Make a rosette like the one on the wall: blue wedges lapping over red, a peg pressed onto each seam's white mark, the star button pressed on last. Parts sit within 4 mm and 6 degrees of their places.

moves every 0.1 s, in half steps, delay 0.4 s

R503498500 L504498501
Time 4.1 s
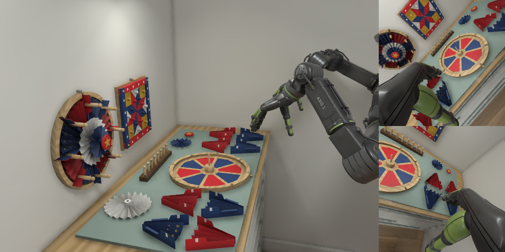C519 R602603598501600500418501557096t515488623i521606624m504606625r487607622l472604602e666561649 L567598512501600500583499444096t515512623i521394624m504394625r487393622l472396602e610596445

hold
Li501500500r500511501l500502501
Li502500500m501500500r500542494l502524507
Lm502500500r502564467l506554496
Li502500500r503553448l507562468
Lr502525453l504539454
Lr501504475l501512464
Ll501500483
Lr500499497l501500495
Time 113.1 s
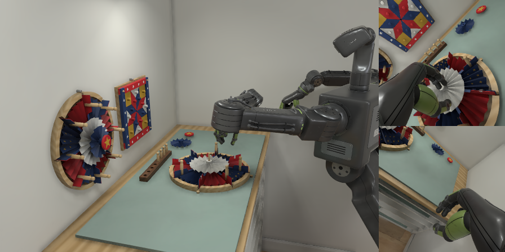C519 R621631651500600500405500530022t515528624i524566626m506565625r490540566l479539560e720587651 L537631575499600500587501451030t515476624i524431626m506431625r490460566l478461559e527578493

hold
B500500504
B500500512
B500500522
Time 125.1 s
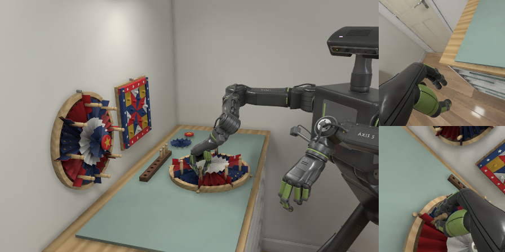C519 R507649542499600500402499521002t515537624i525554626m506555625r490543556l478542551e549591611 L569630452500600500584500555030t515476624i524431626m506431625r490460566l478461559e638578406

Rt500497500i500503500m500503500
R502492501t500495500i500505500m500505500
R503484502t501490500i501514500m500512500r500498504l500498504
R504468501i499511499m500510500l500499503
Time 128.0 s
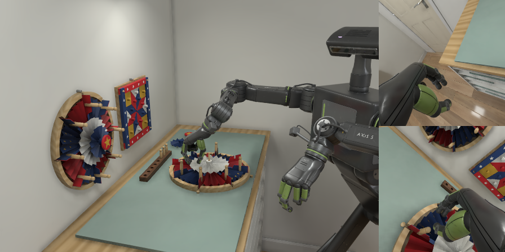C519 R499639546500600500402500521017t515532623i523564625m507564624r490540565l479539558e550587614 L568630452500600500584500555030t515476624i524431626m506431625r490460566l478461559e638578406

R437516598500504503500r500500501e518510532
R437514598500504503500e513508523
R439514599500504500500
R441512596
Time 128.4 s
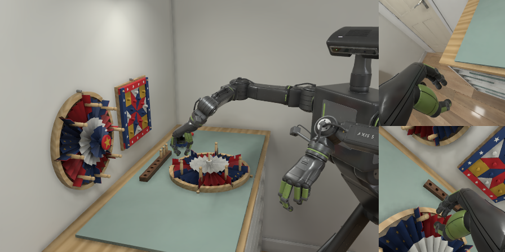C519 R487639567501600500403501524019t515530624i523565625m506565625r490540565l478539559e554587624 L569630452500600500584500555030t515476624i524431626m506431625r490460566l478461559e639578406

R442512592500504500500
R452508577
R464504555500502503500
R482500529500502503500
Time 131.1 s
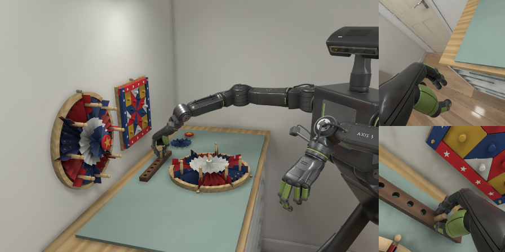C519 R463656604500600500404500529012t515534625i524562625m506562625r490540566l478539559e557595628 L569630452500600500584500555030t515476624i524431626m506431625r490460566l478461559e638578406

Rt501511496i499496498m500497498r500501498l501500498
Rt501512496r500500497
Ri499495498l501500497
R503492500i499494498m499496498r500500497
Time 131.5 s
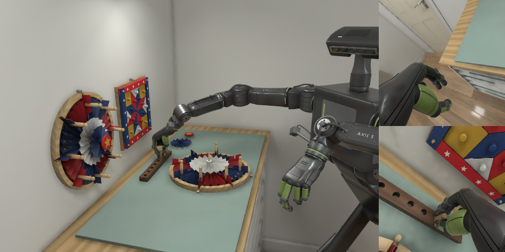C519 R463656604500600500404500529006t515536625i524558626m506558626r490540566l478539559e557595628 L569630452500600500584500555030t515476624i524431626m506431625r490460566l478461559e638578406

R503472500r500500497l501500498
R504450498500496500500l500500498
R509440492500478500500r500500497l500500498
R516440487500456500500
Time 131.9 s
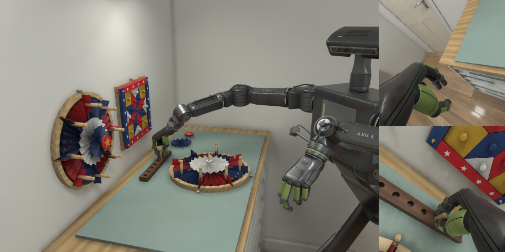C519 R463656604500600500404500529005t515538624i524558625m507558625r490540563l479539557e557595628 L569630452500600500584500555030t515476624i524431626m506431625r490460566l478461559e638578406

R526456480500442500500r500501497l500501498
R534474473500436500500t501510497i498493498l500501498
R539488467500434500500t501511497r500501498
R540494466500436500500t501512496i498492498m500495498r500501498l500501498
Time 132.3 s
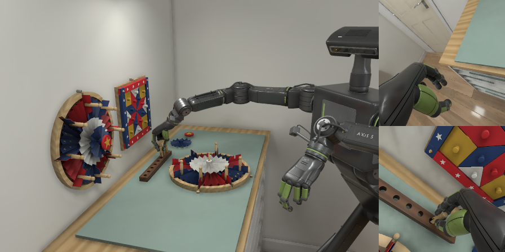C519 R463648603500600500402500522004t515538624i524558625m506557625r490540560l479539555e558592630 L569630452500600500584500555030t515476624i524431626m506431625r490460566l478461559e638578406

R541496464500436500500t501513495i498492497e508500512
R541496464500434500500r500501499l500501499
R543494465500434500500r499502499
R542496467500434500500i499491497
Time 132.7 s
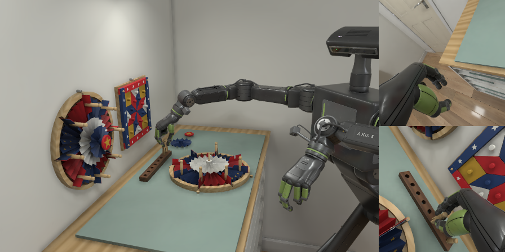C519 R470642598500600500403500475004t515539624i524558625m506557625r490541558l478540552e563592636 L569630452500600500584500555030t515476624i524431626m506431625r490460566l478461559e639578406

R536494470500436500500
R531496474500440500500
R523498480500448500500
R514498488500460500500
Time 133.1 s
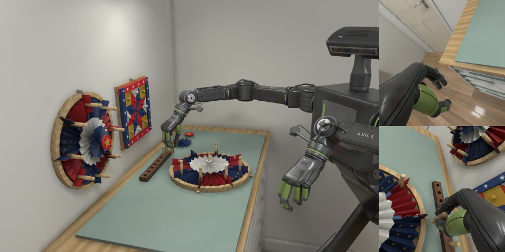C519 R478641590500600500426500433004t515539624i523558625m506557625r490542556l478542551e564593638 L569630452500600500584500555030t515476624i524431626m506431625r490460566l478461559e638578406

R507496495500478500500
hold
hold
hold
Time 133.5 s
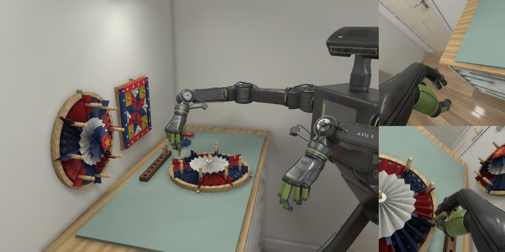C519 R485641584500600500462500407003t515539624i524558625m506557625r490543556l478542551e561595634 L569630452500600500584500555030t515476624i524431626m506431625r490460566l478461559e638578406

hold
R496506502492500497500
R493516502484500495500
R496522502
R500522503
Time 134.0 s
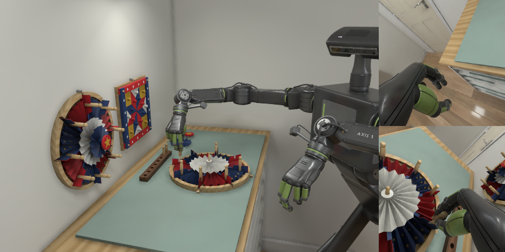C519 R485641584500600500472500404003t515539624i524558625m506557625r490543556l478542551e560595632 L569630452500600500584500555030t515476624i524431626m506431625r490460566l478461559e638578406

R503520500
R503518500
R503518500
R503520500
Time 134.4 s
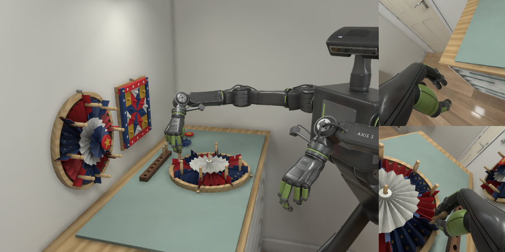C519 R484644584503600493471494404003t515539624i524558625m506557625r490543556l478542551e559598631 L569630452500600500584500555030t515476624i524431626m506431625r490460566l478461559e638578406

hold
hold
Rt502511496i497490496
hold
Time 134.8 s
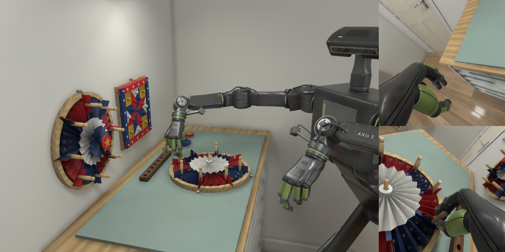C519 R484648584502600492471493404003t514540624i525558625m506557625r490543556l478542551e559600631 L569630452500600500584500555030t515476624i524431626m506431625r490460566l478461559e638578406

hold
R503502500t501506498i499495498m500498499e500494500
R503498500500500500500t500501500i501500500m500501500
R503496500t500498500i501502500m500503500
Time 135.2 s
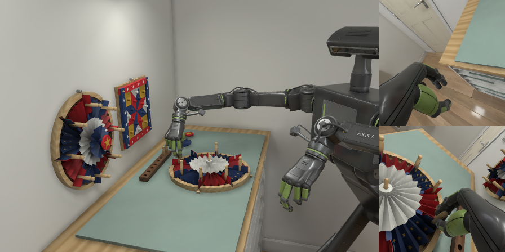C519 R484649584502600492471493404003t514539623i524558625m506556624r490543556l478542551e559600630 L569630452500600500584500555030t515476624i524431626m506431625r490460566l478461559e638578406

Rt500496500i500504500m500504500
R504492501t500491500i500508500m500509500r500499502l500499501
R504482501t501490500i500509500m501510501r501497503l501497503
R503466500i499505500m501506501r500498506l501498505
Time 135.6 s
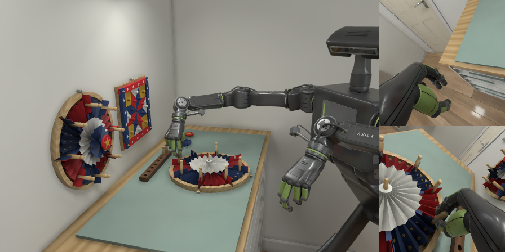C519 R484649584502600492471493404004t514538624i525559625m505557624r490543556l478542551e559599631 L569630452500600500584500555030t515476624i524431626m506431625r490460566l478461559e638578406

R503456500i499501500r500499504
R501456498r500500503l500500502
R499462492502500501500t500500501r500500502l500501503
R492476471508500503500r500500502
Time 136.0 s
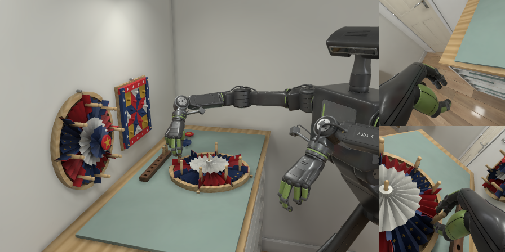C519 R484646584502600492471493404022t515530624i525567625m506566625r490541558l478540553e559599631 L569630452500600500584500555030t515476624i524431626m506431625r490460566l478461559e638578406

R488492454515500504500r500500502
R492500465513500503500r500500502l500500501
R500506490r500500502
R503508502r500500502l500499501
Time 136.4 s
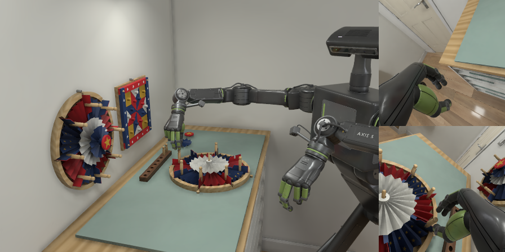C519 R483638583501600493471494404025t515527624i524567625m506567625r490540562l478540557e559596631 L569630452500600500584500555030t515476624i524431626m506431625r490460566l478461559e638578406

R503510505
R503512502r500500501l501500501
R502518501l501500501
R500522500t500499500
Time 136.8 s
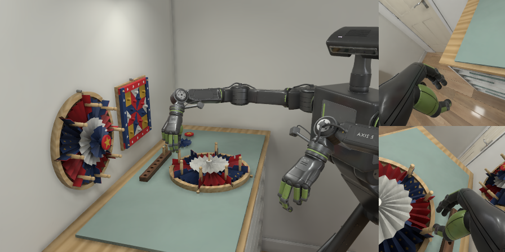C519 R482639577500600501471501404024t515528625i524567625m506567625r490540565l478540558e556594627 L569630452500600500584500555030t515476624i524431626m506431625r490460566l478461559e638578406

R499524502t500498500
R499518502
hold
hold
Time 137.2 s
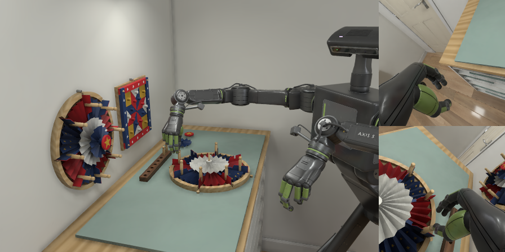C519 R482640578500600500471500404023t515528624i524567625m506567625r490540566l479539560e556595627 L569630452500600500584501555030t515476624i524431626m506431625r490460566l478461559e638578406

R503492502500502500500e505490507
R501472506498510499500t500504499i499497499m500498499r500500499l500500499
R496466515497528500500t501509498i499495499m500495499r500500497l500500497
R493478528499548502500t501514497i499493499m500493498l501500497
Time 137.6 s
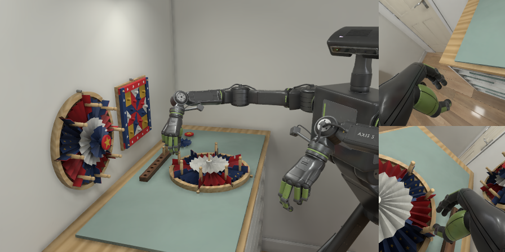C519 R481641577500600501471500404024t515527624i524567625m506567625r490540566l479539560e556596626 L569630452500600500584500555030t515476624i524431626m506431625r490460566l478461559e638578406

R486490540499558502500t500499500i500501500m500500501r500500501l500500501
R481504549499562502500t499494502i501503501m500503501l500500502
R476514553500564500500
R474518556500564500500e515492520
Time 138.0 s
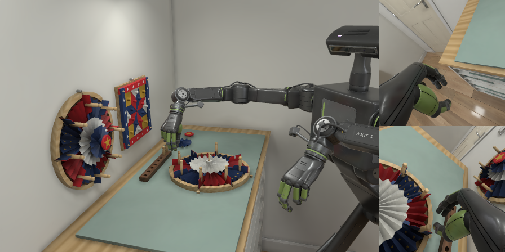C519 R480637580500600500457501410016t516532623i523563625m506564624r490540564l479539558e557593629 L568630452500600500584500555030t515476624i524431626m506431625r490460566l478461559e638577406

R472516557500564500500e510492513
R474516558500564500500t500499500e505496507
R477514558500562500500e500496500
R476510555499562502500e497494495
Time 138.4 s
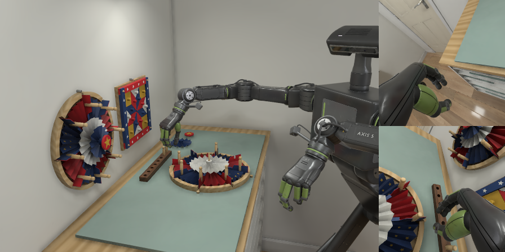C519 R475639591500600500421500439021t515529624i524565625m506565625r490540566l479539559e563592636 L569630452500600500584500555030t515476624i524431626m506431625r490460566l478461559e638577406

R477508548500562500500
R480506541500560500500
R488502528502550501500
R495502516502538501500
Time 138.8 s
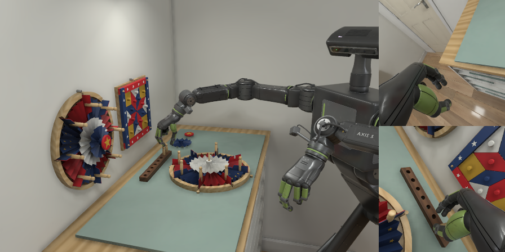C519 R469643604500600500402500483022t515528624i524565625m506565625r490540566l479539559e564591638 L569630452500600500584500555030t515476624i524431626m506431625r490460566l478461559e638578406

R499498507500522500500
hold
hold
hold
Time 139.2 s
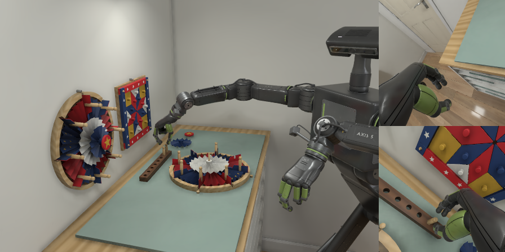C519 R465645612500600500403500523022t515528624i524565625m506565625r490540566l479539559e562590635 L569630452500600500584500555030t515476624i524431626m506431625r490460566l478461559e638578406

R501514498
R501532498
R503536500
R503532500
R503526500
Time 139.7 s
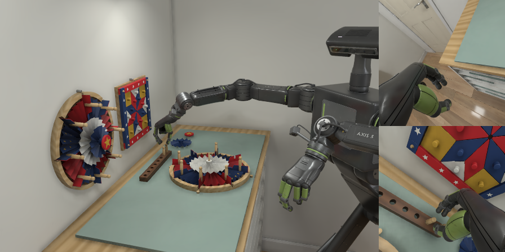C519 R465645613500600500404500529022t515528624i524565625m506565625r490540566l479539559e561590634 L569630452500600500584500555030t515476624i524431626m506431625r490460566l478461559e638578406

R503520500t500505500i500495500m500495500
R503512500
R503506500t500505500i500495500m500495500
R503502500t500504500i500494500m500495500
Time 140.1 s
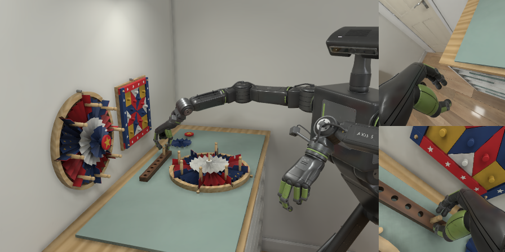C519 R465653613500600500404500529022t515528624i524565625m506565625r490540566l479539559e560593633 L569630452500600500584500555030t515476624i524431626m506431625r490460566l478461559e638578406

Rt500504500i500495500m500495500
Rt500504500i500494500m500495500
Rt500499500i499498500m500495500
Rt500501500i499498500m500499500
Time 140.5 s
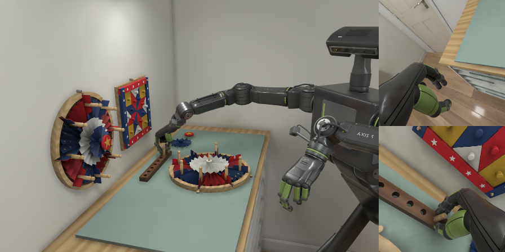C519 R465656613500600500404500529013t515533624i524560626m506561625r490540566l479539559e560595633 L569630452500600500584500555030t515476624i524431626m506431625r490460566l478461559e638578406

Rt501507498i499496499m500498499r500500499
Rt501514495i499494497m499496497r500500497l500500497
Rt502517494i498492496m499494496l501500497
R503492500t502515495r500500497
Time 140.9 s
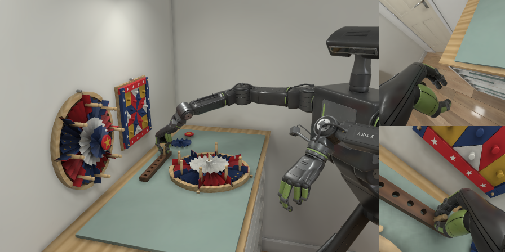C519 R465656613500600500404500529007t515534625i524556626m506556626r490540566l479539559e560595633 L569630452500600500584500555030t515476624i524431626m506431625r490460566l478461559e638578406

R503470500i498490497r500500497l501501498
R507448498500496500500l501501498e504476508
R532440492500478500500m500494498r500500497l500500498
R562442483502458501500m500496499r500500497l500500498
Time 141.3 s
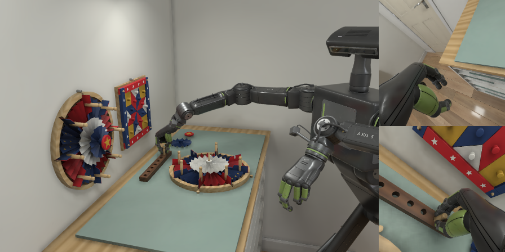C519 R465657613500600500404500529004t515537624i524556626m506555625r490540564l478539557e560595633 L569630452500600500584500555030t515476624i524431626m506431625r490460566l478461559e638578406

R590458477502448501500
R606476472500444500500t501512496i497489496r500501497l500501498
R611484470498442499500
R603488470498444499500
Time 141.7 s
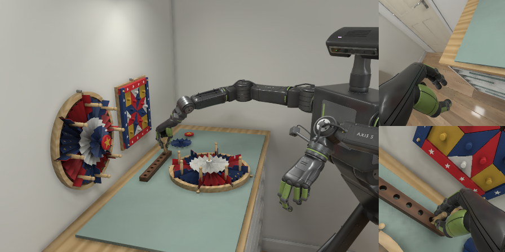C519 R468648612500600500402500522002t515538624i525557626m506553624r490540561l479540555e563591637 L569630452500600500584500555030t515476624i524431626m506431625r490460566l478461559e639578406

R581492475500450500500r499501499l500501499
R554496484500460500500
R526496493500478497500
Rt502512496r500501499l500500499
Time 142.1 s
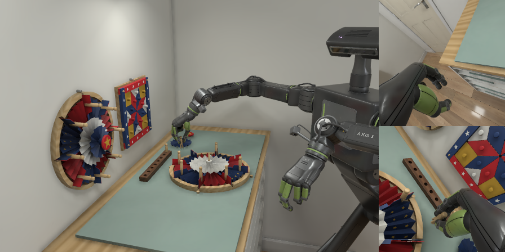C519 R489642606499600500402500481002t514538624i525556626m506553624r490541557l479541552e579590651 L569630452500600500584500555030t515476624i524431626m506431625r490460566l478461559e639578406

R501498498
R501498498500500500500
R503500500499500502500
R504506501493504505500
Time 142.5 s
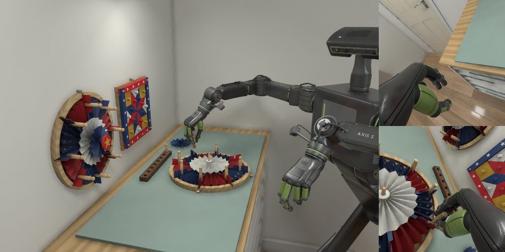C519 R501641603499600500411500455002t514538624i525556626m506553624r490542557l478542552e586591656 L569630452500600500584500555030t515476624i524431626m506431625r490460566l478461559e638578406

R504514501487506507500
R504518501491504505500
R503522500i497488495r500501500
R501522498
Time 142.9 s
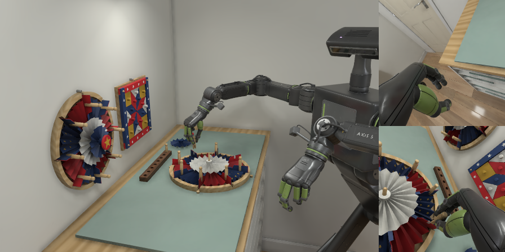C519 R501641603500600500411499454002t514538624i525556626m506553624r490542556l478542551e586591656 L569630452500600500584500555030t515476624i524431626m506431625r490460566l478461559e638578406

R501518498499500502500
R503516500
R504518501
R503514500
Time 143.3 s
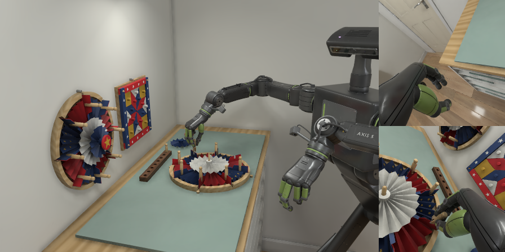C519 R501646603496600494410494457002t514538624i525556626m506553624r490543556l478542551e589592657 L569630452500600500584500555030t515476624i524431626m506431625r490460566l478461559e638578406

Rt504513496m500497499
hold
hold
R503502500t502506498i498494498m500499499
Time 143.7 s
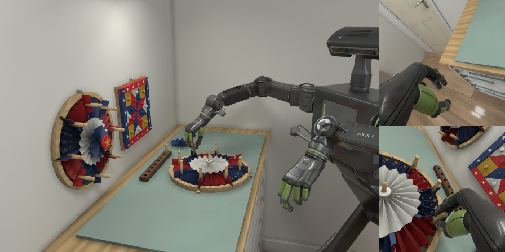C519 R501649603495600493410493457001t514538624i525555626m506553624r490543556l478542551e589592657 L569630452500600500584500555030t515476624i524431626m506431625r490460566l478461559e638578406

R503498500500500500500t499500500i500499500m500500499
R503498500t500498500i500502500m500502500
R503498500t500496500i500504500m500504500
R503492500t501490500i499512499m500512501r500499502l500499501
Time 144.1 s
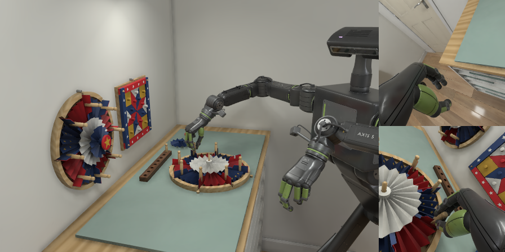C519 R501649603495600493410492457001t514538624i525555626m506553624r490543556l478542551e589592657 L569630452500600500584500555030t515476624i524431626m506431625r490460566l478461559e638578406

R503482500t501490500i499512499m500514501r500500504l501497503
R504466498t501494500i498508499m500510501r500499505l501498505
R506456499i499501500m501503500r500497505
R501454498r500497504
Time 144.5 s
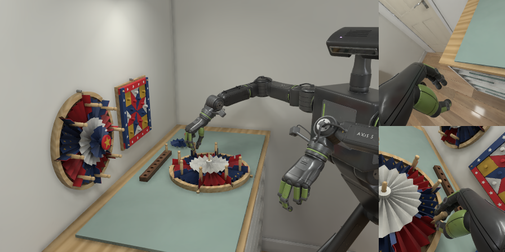C519 R501649603495600493410493457008t514535624i526559626m506556624r490543556l478542551e589592657 L569630452500600500584500555030t515476624i524431626m506431625r490460566l478461559e638578406

R494462495503500500500r500498503l500501503
R473476489508500496500m500499500r500500502
R460492483513500490500r500500502l500500503e442488467
R473502486509500492500r500500502
